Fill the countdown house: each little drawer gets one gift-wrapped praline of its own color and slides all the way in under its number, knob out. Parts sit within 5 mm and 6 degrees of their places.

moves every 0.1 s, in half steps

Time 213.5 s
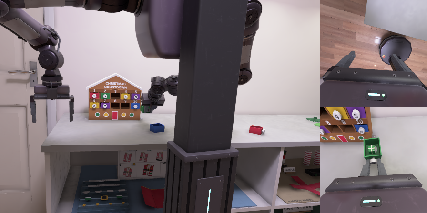C511 R485570569479572566595500530020e584510522 L408561465500600500593500536110e401469395

R403502522500510500500
R408502521500510500500
R416502521500508502500
R439500516500506502500
R465498509
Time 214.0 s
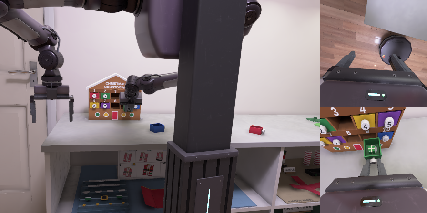C511 R461571575485572567598500522020e556511521 L407561465500600500593500536110e401469395

R489498504
R500498500
hold
hold
hold
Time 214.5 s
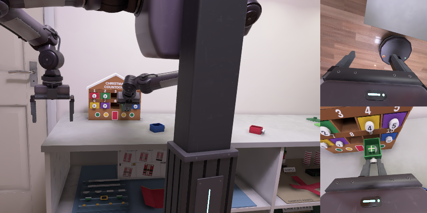C511 R459571576485572567598500522020e554510521 L408561465500600500593500536110e401469395

hold
hold
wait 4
R504498501
R506498501502502500500
hold
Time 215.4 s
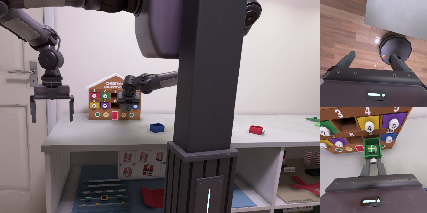C511 R459571576485572568598500521020e554510521 L408561465500600500593500536110e401469395

R502498498500500500500
hold
R502498500
R501500506502502500500
R497500514502504500500
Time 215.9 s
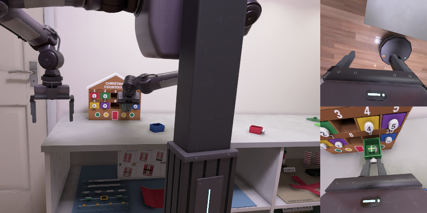C511 R459571577486572568598500521020e553510521 L408561465500600500593500536110e401469395

R496498518502504500500
R497496516
R500498508
hold
hold
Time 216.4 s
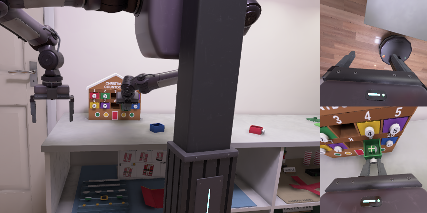C511 R458571580487571569598500519020e551509521 L408561465500600500593500536110e401469395

hold
hold
R500498510
R497498524
R496498536
R495498542
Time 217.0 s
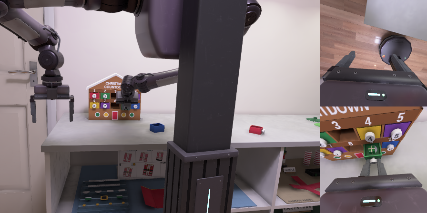C511 R457571585487571569598500519020e548508521 L408561465500600500593500536110e401469395

R494498540
R495498534
R497498524
R501498515500500502515
hold
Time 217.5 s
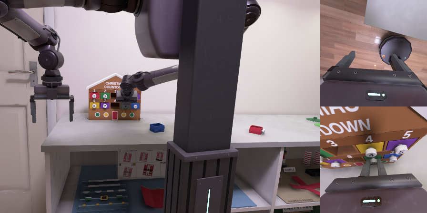C511 R455571593487571569598500519020e543505522 L408561465500600500593500536110e401469395

hold
R504498501
hold
hold
hold
hold
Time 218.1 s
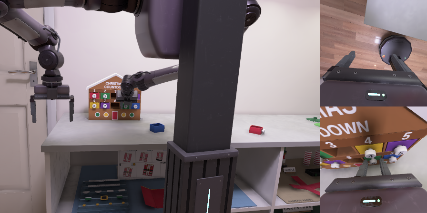C511 R455571594487571569598500519035e543505522 L408561465500600500593500536110e401469395

R505496487
R509494475
R522492464e530518494
R536490457
R562492450
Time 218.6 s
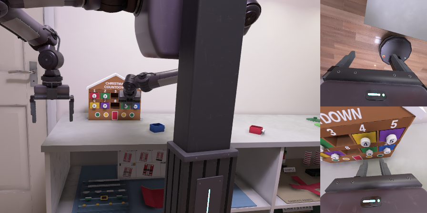C511 R461570585486571569598500519035e551509522 L408561465500600500593500536110e401469395

R583492448
R593494450
R594496455
R595498457
R595500457
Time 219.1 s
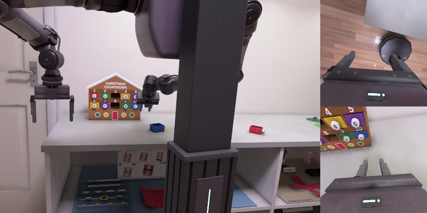C511 R486568572486571569598501519035e579510523 L408561465500600500593500536110e401469395

R595502457
R597502458498500498500
R597502459495498497500e584480479
R595504457491498496500
R595504457489498494500
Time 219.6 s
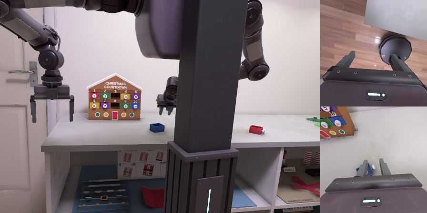C511 R513569560487575565598499520035e603503519 L408561465500600500593500536110e401469395

R593504459487496493500
R593508459483496492500
R593510459479494491500
R591510458475492491500
R591510458473492490500
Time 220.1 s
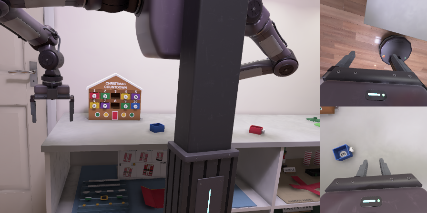C511 R535571550490586551596496526035e624496503 L408560465500600500593500536110e401469396

R592512461472492490500
R590514460468490489500
R588514460466490489500e521460507
R586514461464490488500
R581514464463488490500
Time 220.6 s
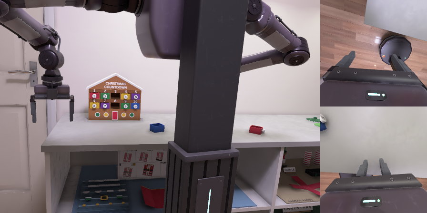C511 R562575538496598518592496538035e633485500 L408560465500600500593500536110e401469396

R572514469465488492500
R552510476473492494500
R532506484482496496500
R514502491490498498500
R505500497
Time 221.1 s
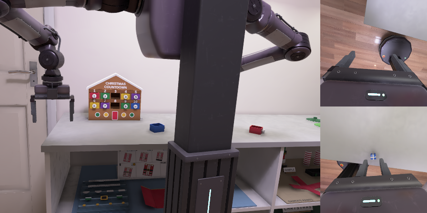C511 R572577533500600500590501544035e634480501 L408560465500600500593500536110e401469396

hold
hold
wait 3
R498500498
hold
hold
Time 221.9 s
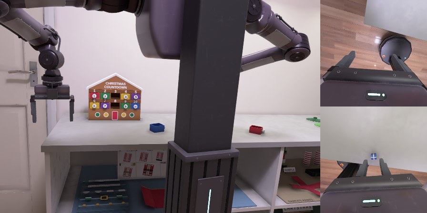C511 R572577533500600499590501544035e634481501 L408560465500600500593500536110e401469396

hold
R500518498
R500538500
R500544500
R500542500502500498482
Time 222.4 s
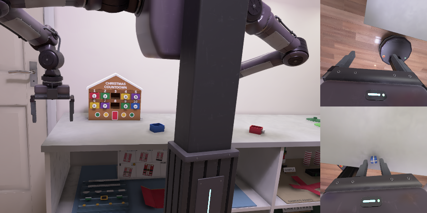C511 R572585533500600500590500544035e632485500 L408560465500600500593500536110e401469396

R500532498
R500518498
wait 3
R500500498
hold
hold
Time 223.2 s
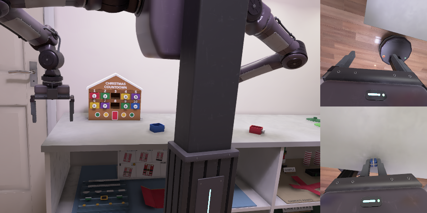C511 R571589533501600500590499544020e631488500 L408560465500600500593500536110e401469396

R500482498
R500466500
R494456511
R483450523500498502500
R469452540
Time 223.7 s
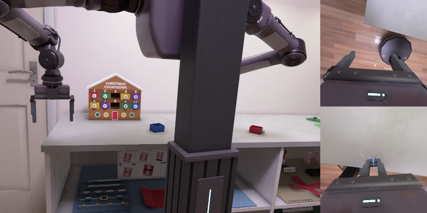C511 R569578537500600500590500544020e631485502 L408560465500600500593500536110e401469396

R451460555498496500500e456530552
R437474564e442526571
R431484565500496500500e433520574
R423490555500494500500e429512573
R418490548502494500500e425504572
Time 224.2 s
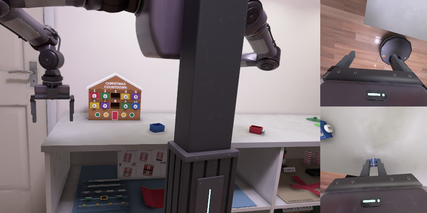C511 R549573553500600499588500548020e616492519 L408560465500600500593500536110e401469396

R413492541502496500500e424496568
R408496529502496500500e419490564
R406500517502494500500e418484558
R405504506e415482551
R405506496500496500500e413480545
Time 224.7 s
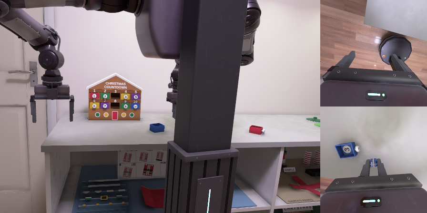C511 R523573559500600500586500552020e593488536 L408561465500600500593500536110e401469395

R407506486500494500500e410476538
R412508479e414474530
R422508475500496502500e419472524
R445506478e439478516
R468504485e464490507
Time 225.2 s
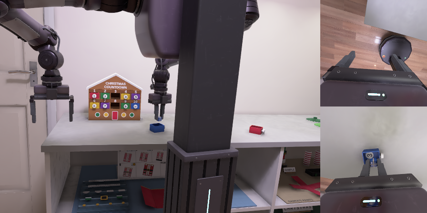C511 R503576554500600500584500555020e572482543 L407561465500600500593500536110e401469395

R488502491
hold
hold
hold
hold
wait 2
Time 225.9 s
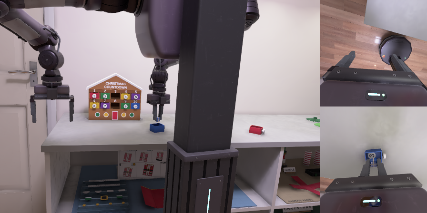C511 R501576554500600500584500555020e570482544 L408561465500600500593500536110e401469395

hold
hold
R504498499
hold
R504498501
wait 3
R499508504500502500500
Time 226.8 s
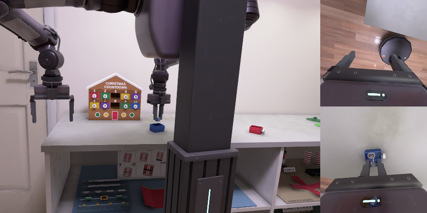C511 R502576554500600500584500555020e570481544 L408561465500600500593500536110e401469395

R498516508502506500500
R499524506
R499530504500504500500
R500536502
R500534500
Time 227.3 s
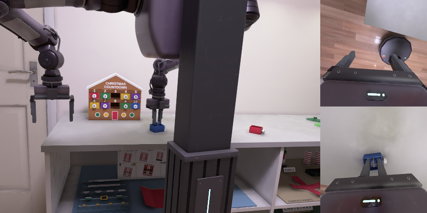C511 R501583556500600500586500551020e567485542 L408561465500600500593500536110e401469395

R502526498
R502516498500500500506
hold
hold
hold
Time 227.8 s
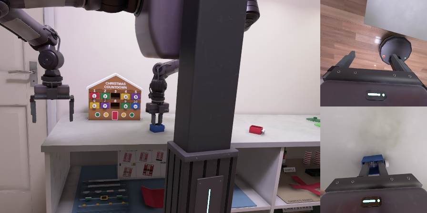C511 R501588555500600500586500551026e566486541 L408561465500600500593500536110e401469395

hold
hold
R504482501
R504466499
R502456498
R502454500502498500512
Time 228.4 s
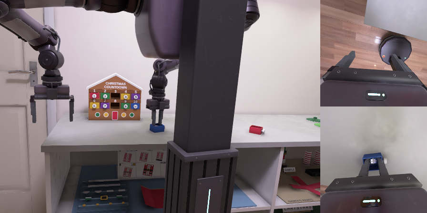C511 R501583556500600500586500551026e568484543 L408561465500600500593500536110e401469395

R508460512
R519470527502498502500
R535482548501498504500
R548490570503496507500
R556494582504494509500
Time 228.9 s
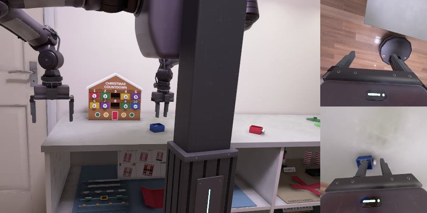C511 R507574566497600502584501554038e575479544 L408561465500600500593500536110e401469395

R562494585506494510500
R566494584507494508500
R566494582507494508500
R571494579508494510500
R574494575508494510500
